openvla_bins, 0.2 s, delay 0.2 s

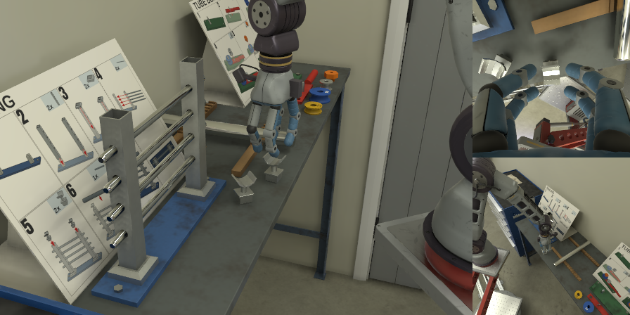R 73 -30 1017, 1 89 46, 54 -39 75, 38, tips 19 -27 147, 18 28 147, -18 27 147, -18 -27 146. Base. Camera 539, 0 -88 -47

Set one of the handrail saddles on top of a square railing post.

128 128 128 128 127 128 78 128 128 128 128 128 128 128 128 128 128 128 128 128 128 128
